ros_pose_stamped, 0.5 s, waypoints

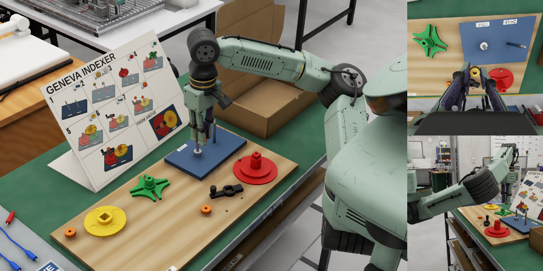R 663 -11 138, 0 0 -100, 1 -100 0, 20. Base. Camera -90 769 926, 56 -58 -59, -72 -69 0
pose: {position: {x: 0.6627, y: -0.0110, z: 0.1383}, orientation: {x: -1.000, y: -0.004, z: 0.001, w: 0.002}}
gripper: {position: 0.0199}
base: {forward: 0.0000, left: 0.0000, turn_left: 0.000}

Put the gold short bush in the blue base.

pose: {position: {x: 0.7110, y: -0.1049, z: 0.1532}, orientation: {x: -1.000, y: -0.003, z: -0.001, w: -0.002}}
gripper: {position: 0.0122}
